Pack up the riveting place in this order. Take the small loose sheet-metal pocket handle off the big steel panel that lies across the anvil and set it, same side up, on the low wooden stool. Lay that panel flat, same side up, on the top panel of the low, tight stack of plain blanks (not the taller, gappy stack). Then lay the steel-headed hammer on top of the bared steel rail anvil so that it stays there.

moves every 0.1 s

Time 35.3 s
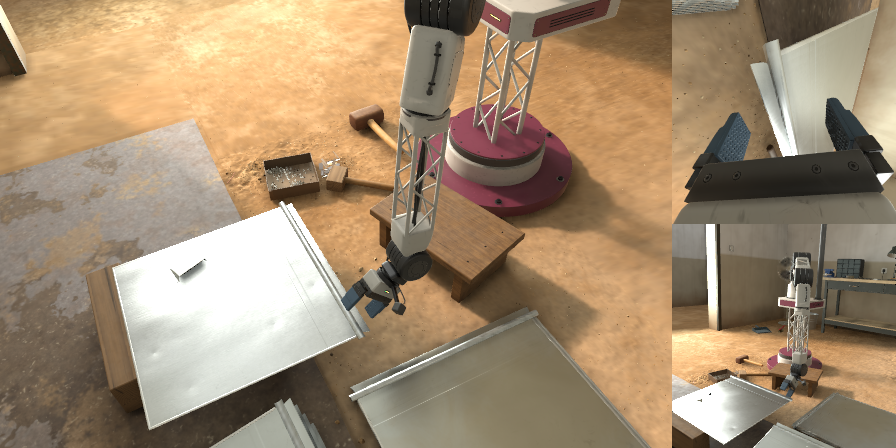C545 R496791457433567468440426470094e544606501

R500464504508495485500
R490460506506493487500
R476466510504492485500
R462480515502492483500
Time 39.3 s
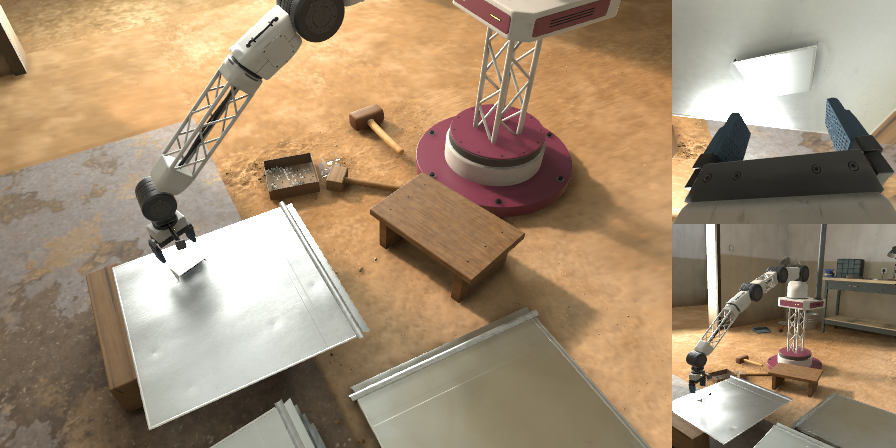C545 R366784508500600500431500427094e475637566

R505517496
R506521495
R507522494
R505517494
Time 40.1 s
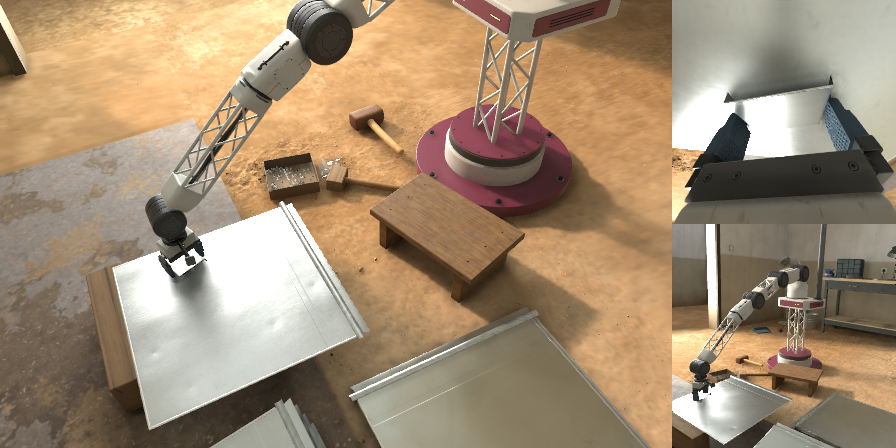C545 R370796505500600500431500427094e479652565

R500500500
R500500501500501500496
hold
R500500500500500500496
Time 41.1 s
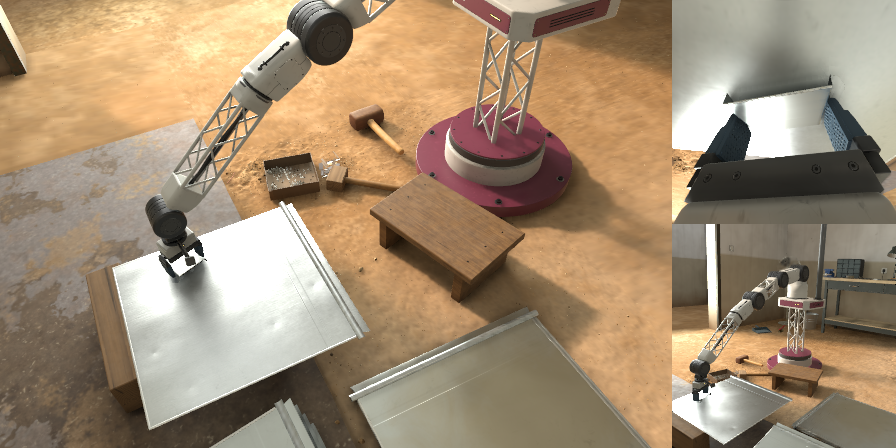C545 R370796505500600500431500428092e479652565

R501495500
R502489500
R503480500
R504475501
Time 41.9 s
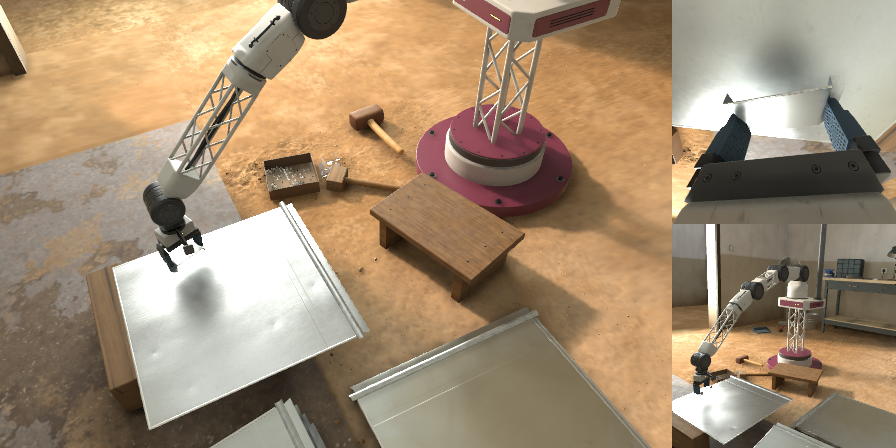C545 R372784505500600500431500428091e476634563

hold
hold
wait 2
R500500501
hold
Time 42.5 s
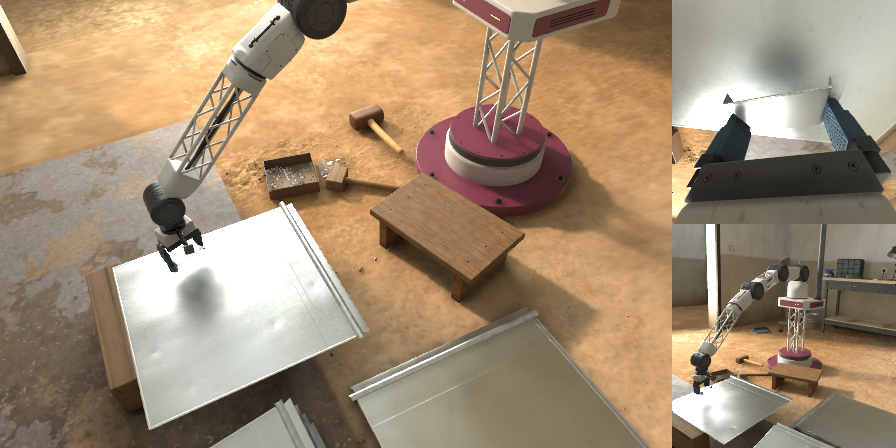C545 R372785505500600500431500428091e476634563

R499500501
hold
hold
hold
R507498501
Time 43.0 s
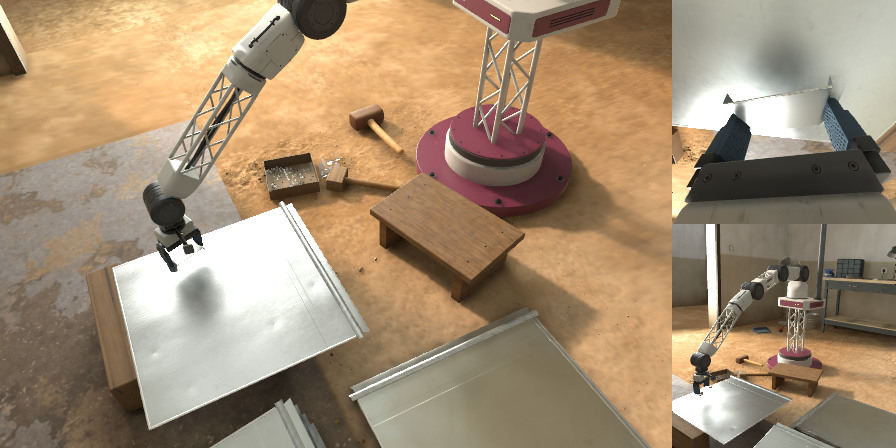C545 R371785505500600500431500428091e476634563

R515496503
R527492505e495456493
R537489507e494444490
R547489509e499443490
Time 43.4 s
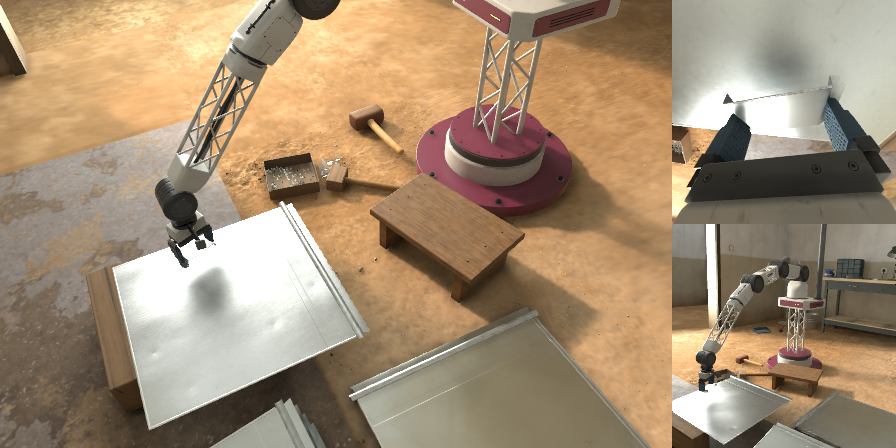C545 R382782508500600500431499428091e475618561

R552491510
R558493511
R564496512
R568498513
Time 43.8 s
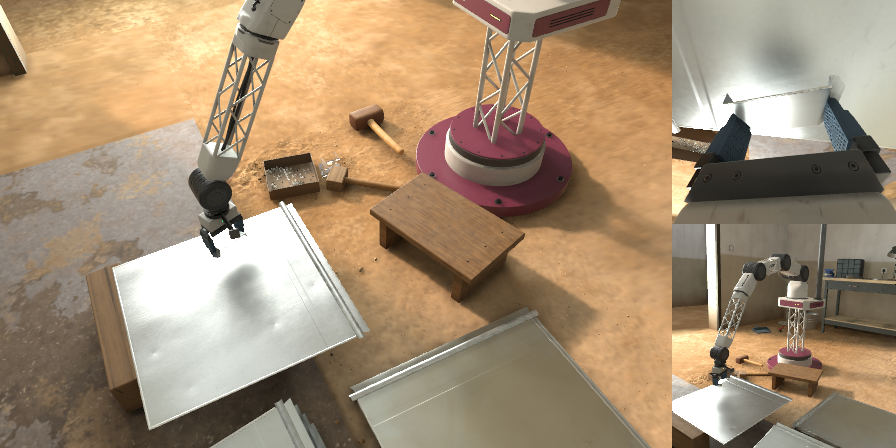C545 R402779512499600500431499428091e478598557

R570500513
R570500513
R570500513
R569500513
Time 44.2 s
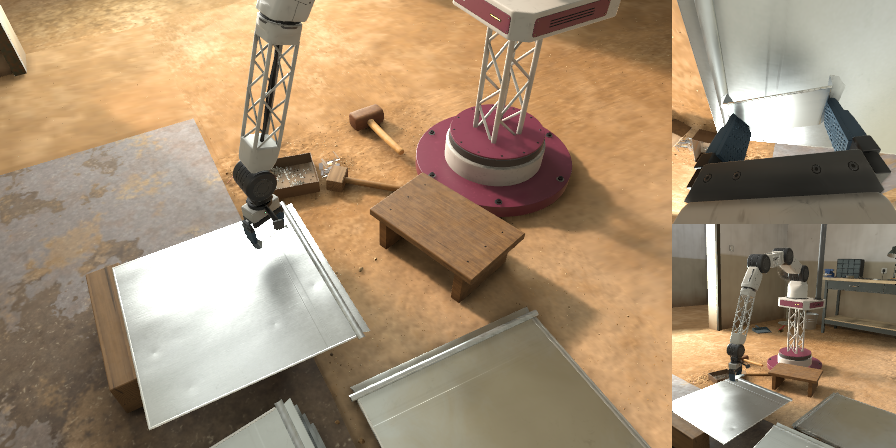C545 R434779520499600500431499428091e485585554

R569500513
R570500513
R569500514
R569500513500499499500
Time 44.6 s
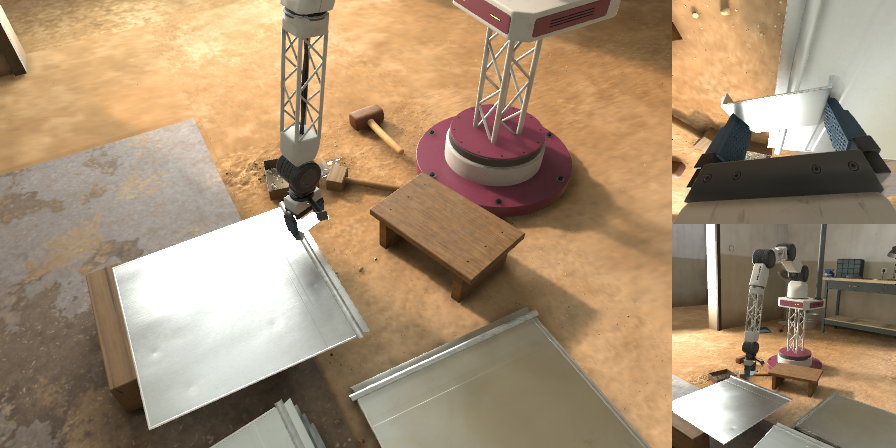C545 R463779527500600500431500428091e493577549

R569500514e515489481
R569500513500498500500e513491477
R569501514500498500500e516494477
R569501513500497500500e519497476
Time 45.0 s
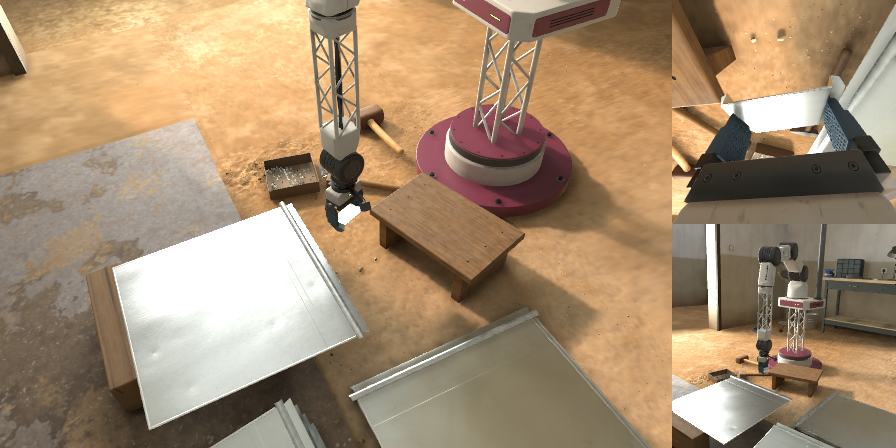C545 R489779533500600500432499426091e500573541

R569500513500497499500e522499475
R569500513500496499500
R569500513500496500500
R568501514500495500500
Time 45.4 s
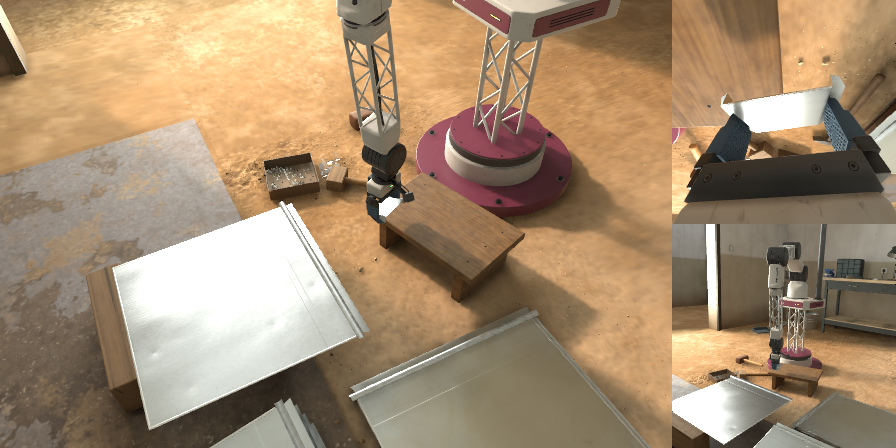C545 R521779541500600500437500423091e511573530

R566503514500494499500
R560508512500494499500
R548516509500495500500
R533522506500497500500
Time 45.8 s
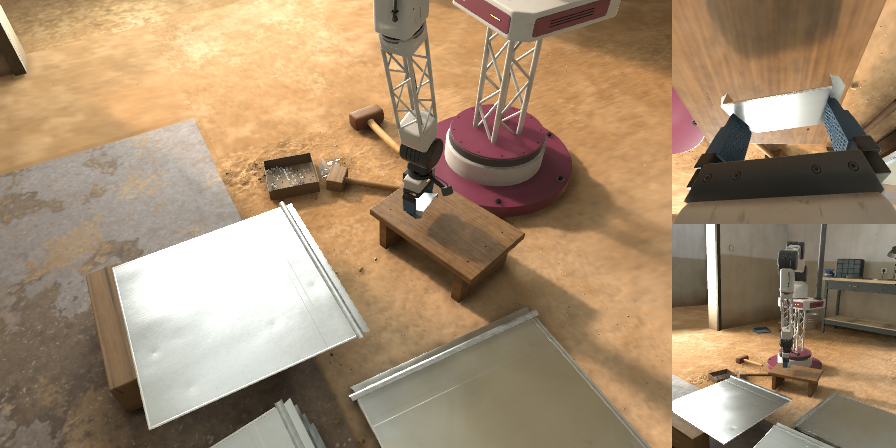C545 R546783547500600500443500418091e525580520

R519523504
R509520502500499500500
R504515501
R501510500500500500510
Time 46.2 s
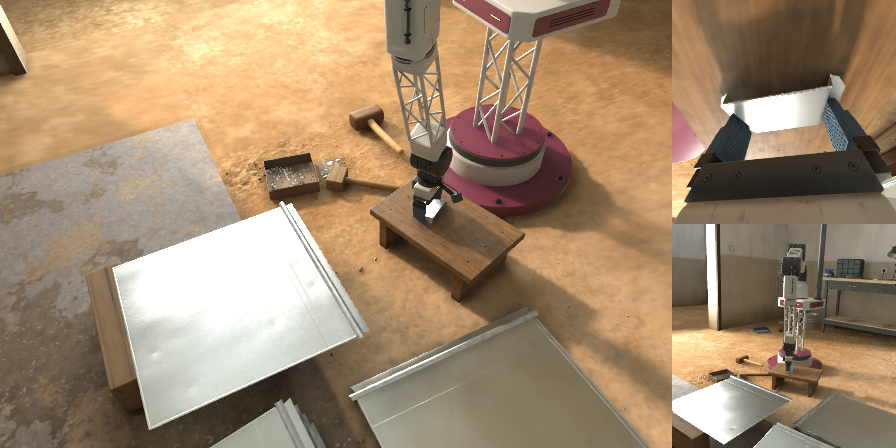C545 R551791549500600500445500417091e529589517

hold
hold
hold
hold
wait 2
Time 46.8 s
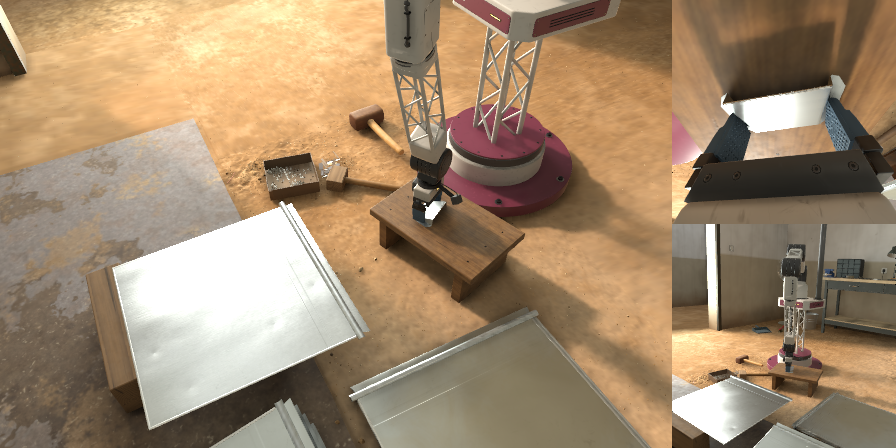C545 R551792548500600500444500417094e529590517

R498494501
R496487502
R492477502499500501500
R486469500498501502500
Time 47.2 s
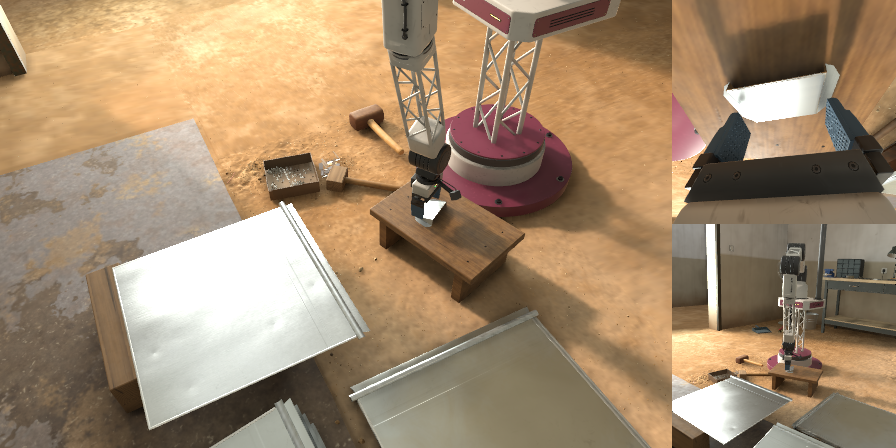C545 R549787549499600499444499417094e527585519

R477465493496503505500e490462510
R467467484494506507476e490464510
R460479478492507510500
R454494475490508512500
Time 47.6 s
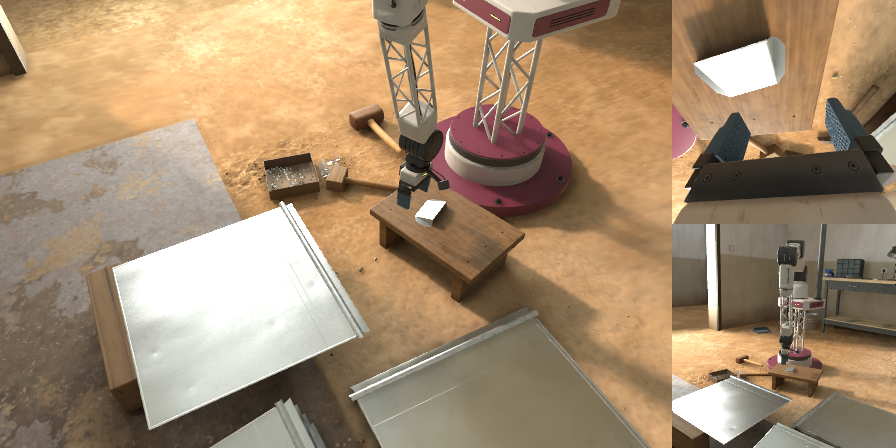C545 R537774543490599491439487422090e523571524

R451504474488509513500
R449508472487509513500
R449510472487508513500
R449511472487508512500
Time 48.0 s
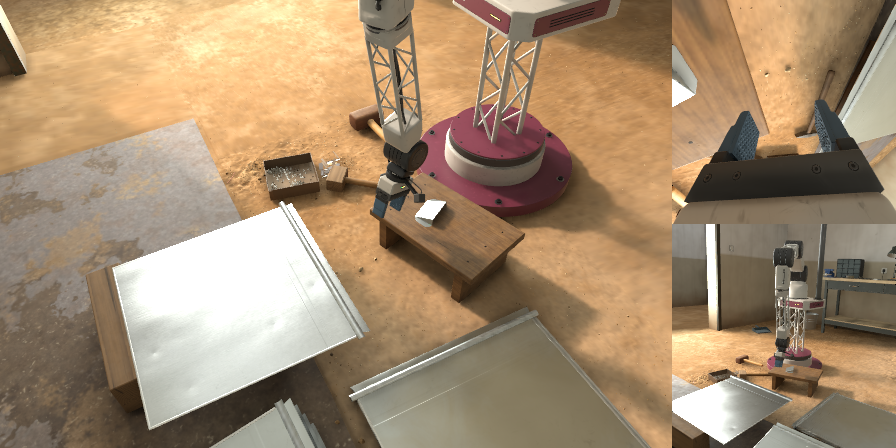C545 R516777531471593476435462434070e518575528

R449511473487508512500
R449510472487508513500
R450511473487508513500
R450512473487508512500
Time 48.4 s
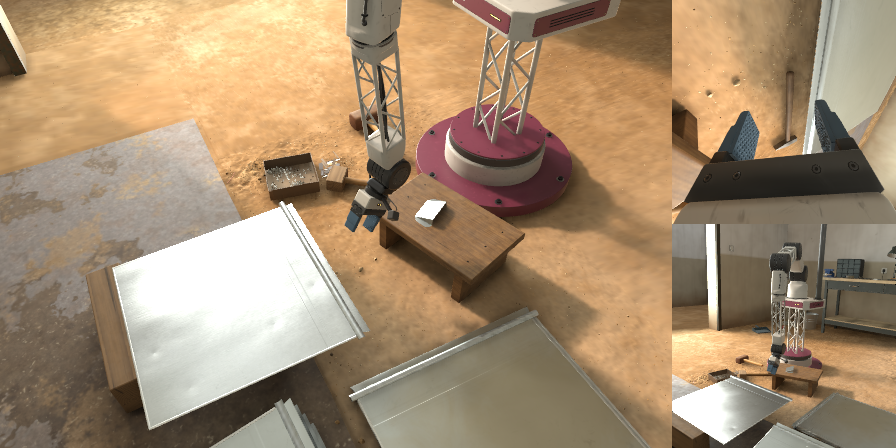C545 R495781518453580464436440451070e513585530

R452515475488507511500
R455518476489507509500
R462522480493506506500
R468522483496504503500e491529499
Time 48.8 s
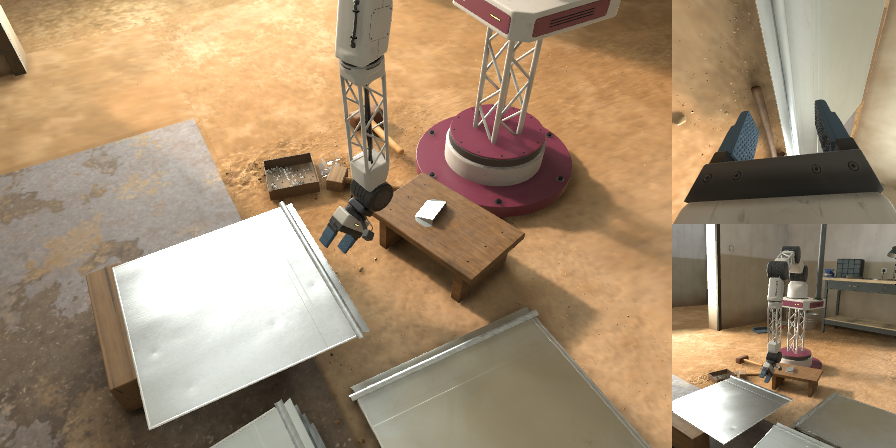C545 R477788507440568458440427468070e510598531

R478519489498502502500
R487514494499502501500
R495508497
R498503499
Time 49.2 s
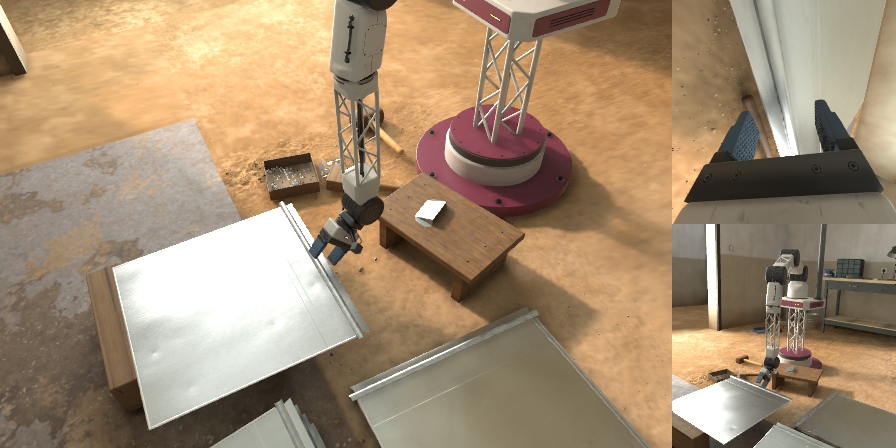C545 R471794504438566458440425471070e508605531

hold
hold
hold
R497502498499500503500
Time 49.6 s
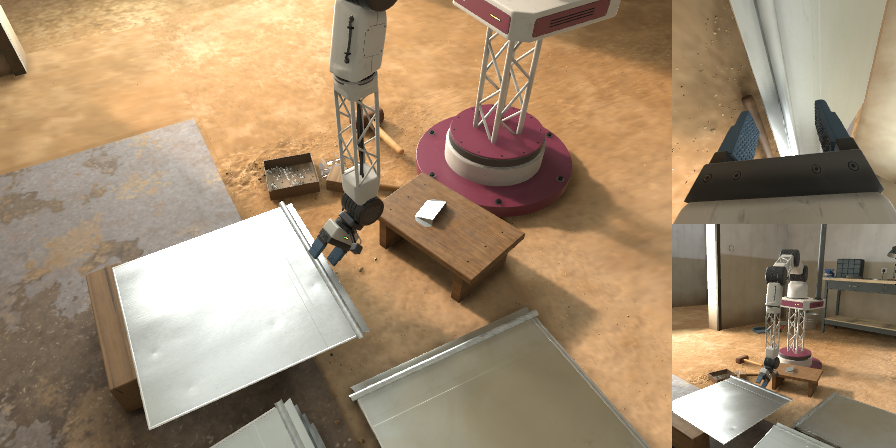C545 R470794504438566458440425471070e508605531

R494504496497500508500
R491506495495500512500
R488507495493500515475
R487508495492500517500
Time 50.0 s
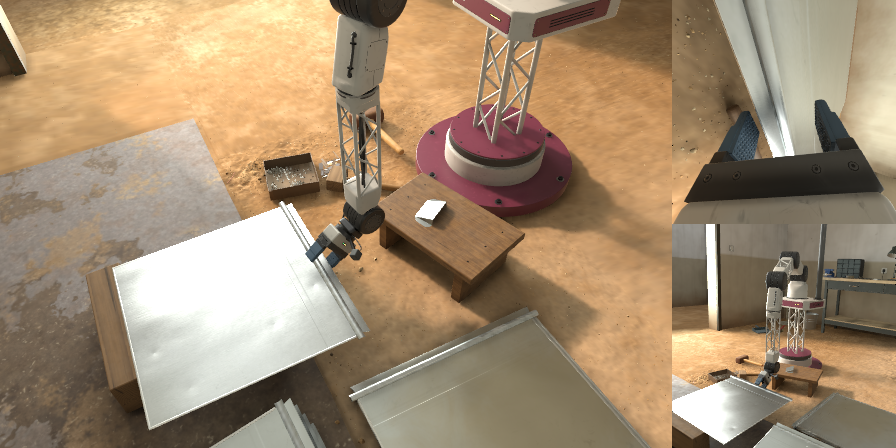C545 R466797501427550453455414478070e509614531

R488507495492500518500
R491506497494500515500
R494505498496500511500
R496502498497500506500
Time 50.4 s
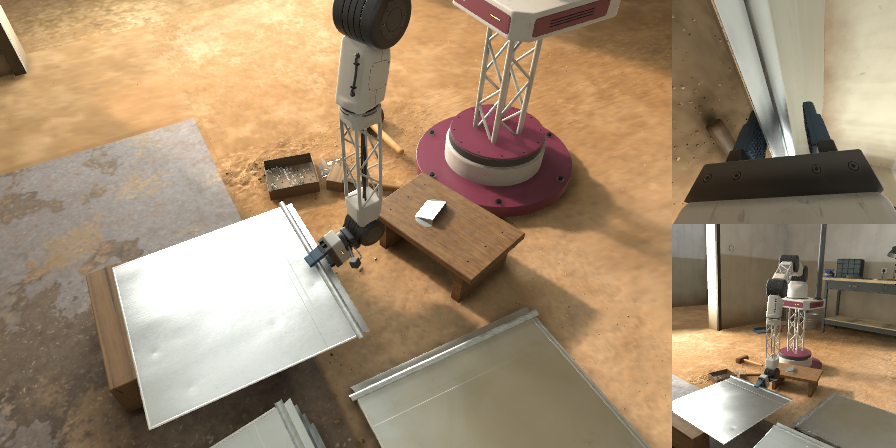C545 R463799500420532449472405486045e510627533

R499501500
hold
R500500500500500500460
R500500500500500500460
R500500500500500500460
hold
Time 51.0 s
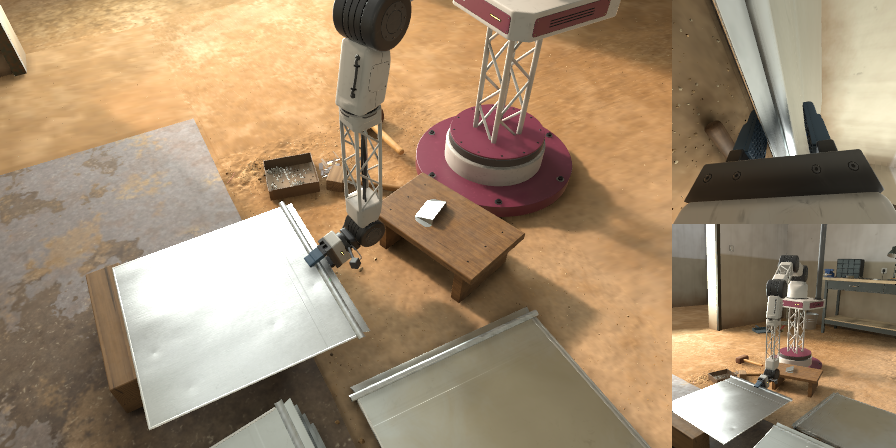C545 R462799500419530449472405487045e510628533

hold
R500500500500500500464
hold
hold
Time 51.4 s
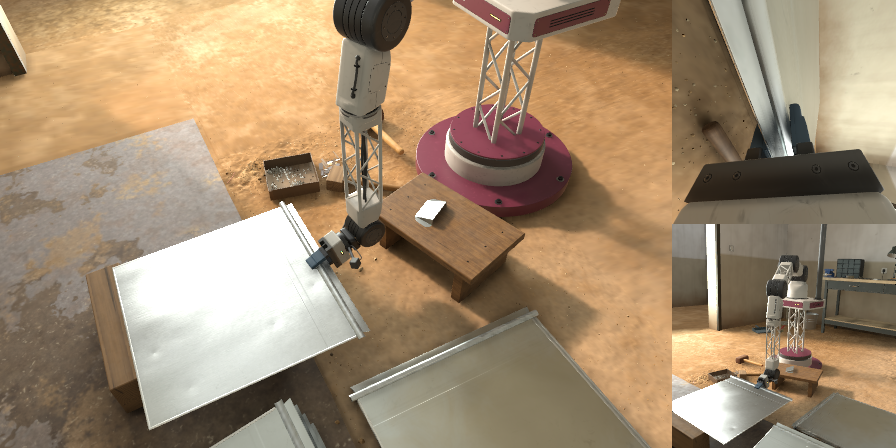C545 R462799500419528449475404487017e511628533

hold
R504503502
R509503504
R517503508501501495500
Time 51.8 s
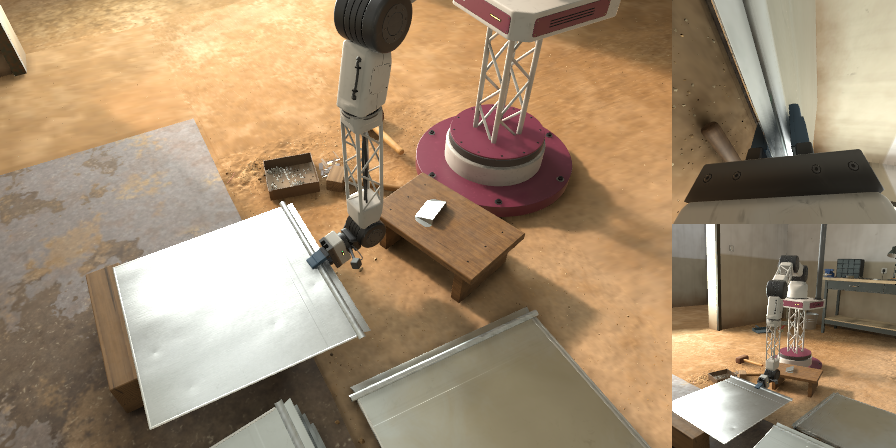C545 R463799500418527449476404488016e511629533

R523502510
R525496511
R523488509
R517479506502500495500
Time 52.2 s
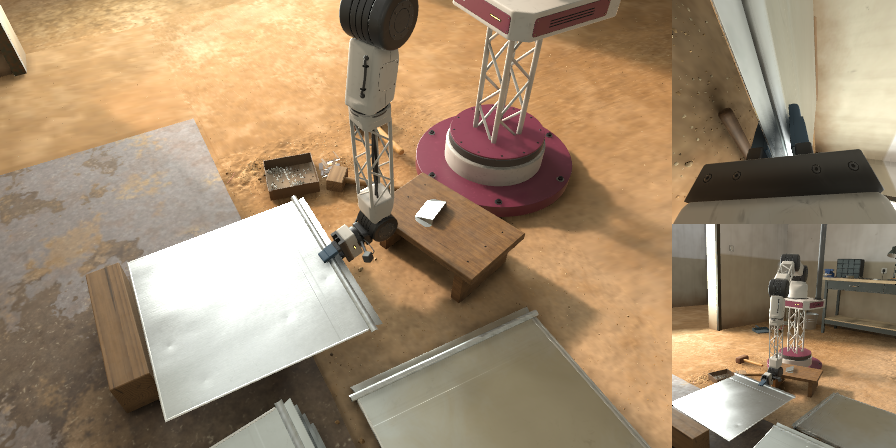C545 R471797504418528450475404488015e514625531

R512473505502500495500
R509466505502500494500
R509460505503500493500
R510454504504500491500
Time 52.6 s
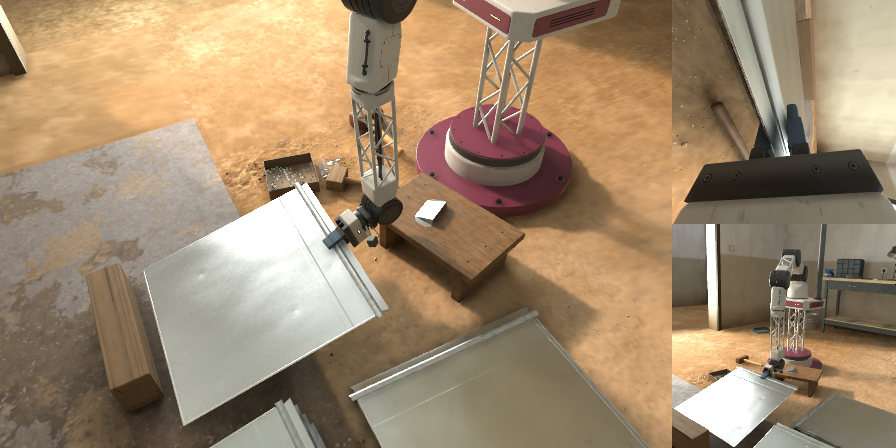C545 R476782506420534451469406486011e515609529

R511449505505500489500
R512446505505500488500
R513445506506500487500
R510443504506500487500
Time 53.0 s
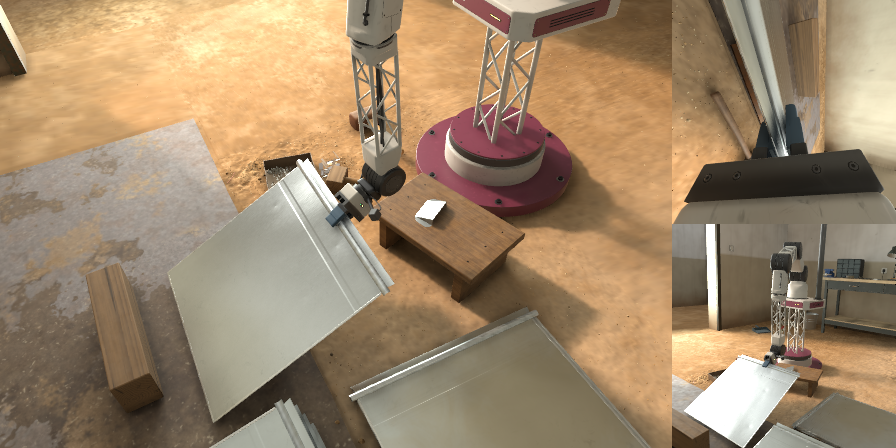C545 R479763508425547453458412480009e516579530

R509443504505500487500e505422508
R505442502505499488500
R502440501505499488500
R496440498504500488500
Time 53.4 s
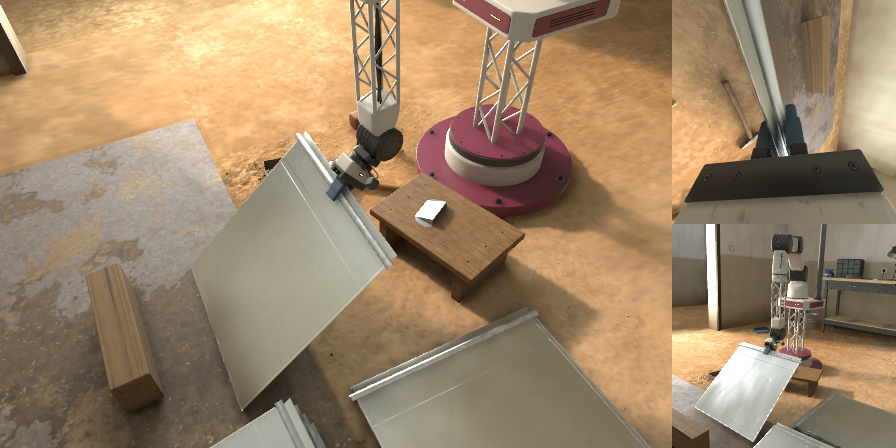C545 R482740509436564459442424472009e518548535

R491442496505500488500
R484444493505499488500
R481445491504500488500
R477447489504500488500
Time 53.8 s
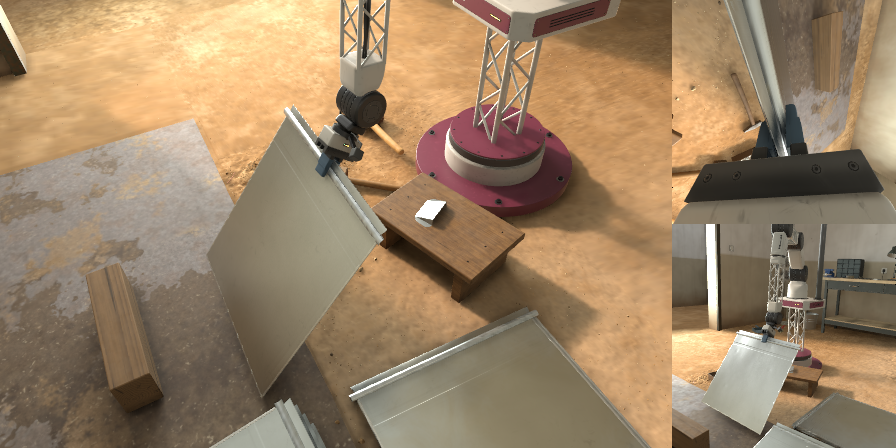C545 R476714506450580466428440466009e522521545

R473449489504500488500
R470451488504500488500
R469454486504500489500
R471461488504500490500
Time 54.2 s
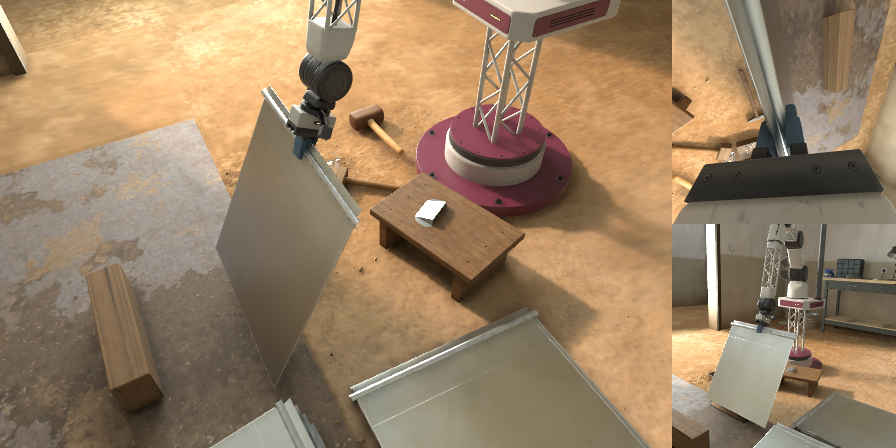C545 R464696501466590473418457461009e523505553

R474467489503500492500
R475471489502500493500
R471467487502500493500
R466463485503500492500
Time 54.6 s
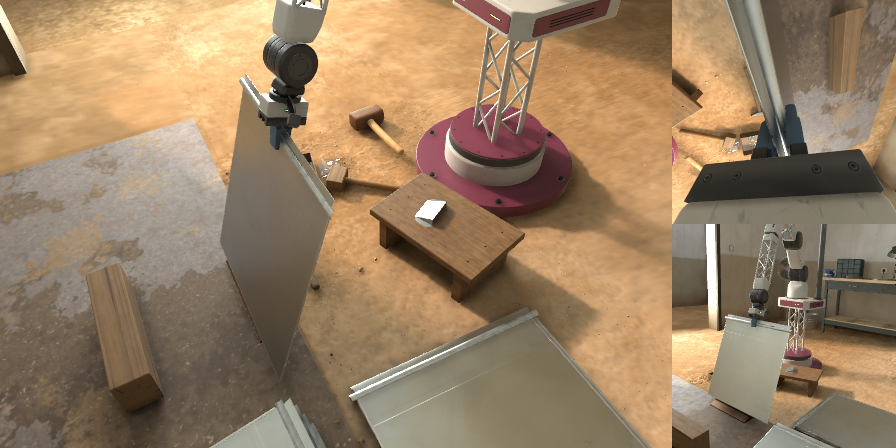C545 R453684496478595478414470459009e521499556

R466465485504500492500
R469471487503500493500
R471474488502500494500
R471476488501500495500
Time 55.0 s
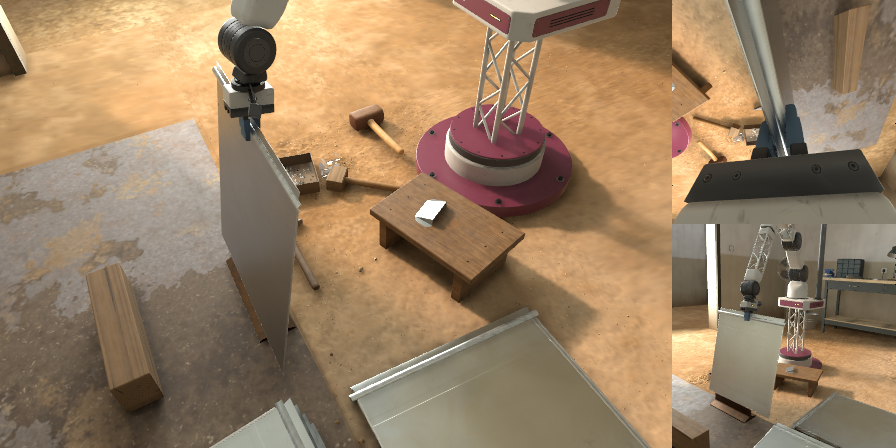C545 R440673489489598484411483458009e517499558

R472475489502500495500
R473473489502500495500
R475472489501500495500
R476472489501500496500
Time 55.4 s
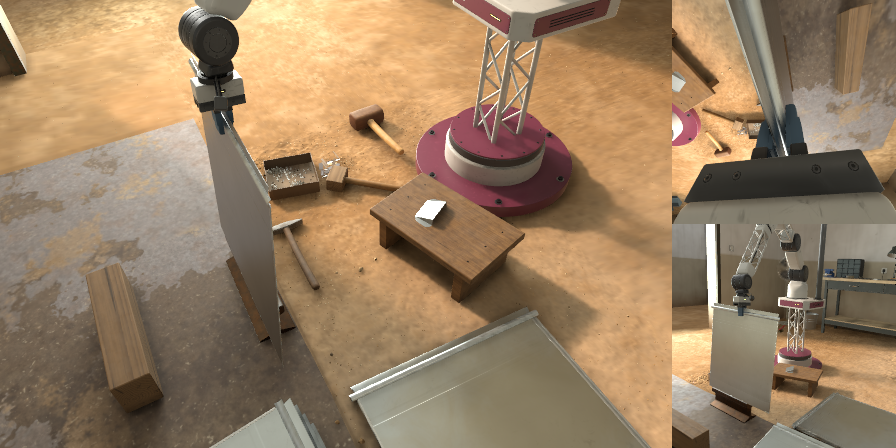C545 R430665485497599487410492457009e514501558

R478471491501501497500
R482475493501501498500
R487480495500500498500
R492485496500499498500
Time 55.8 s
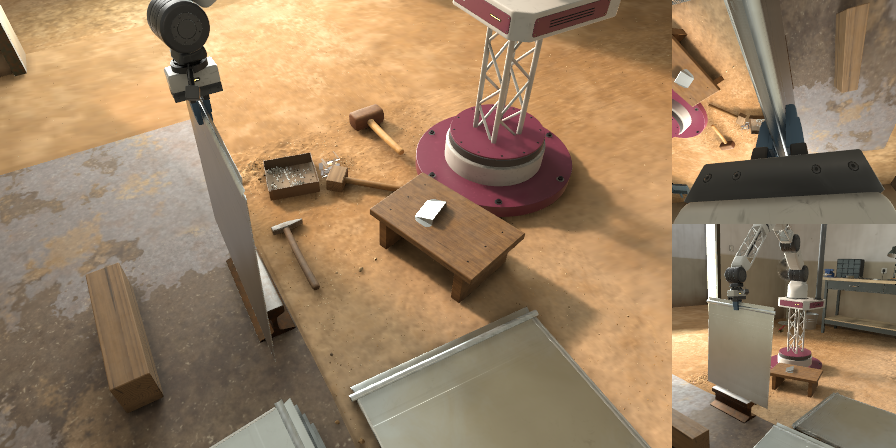C545 R422654481503599490410498457008e512501558

hold
hold
hold
hold
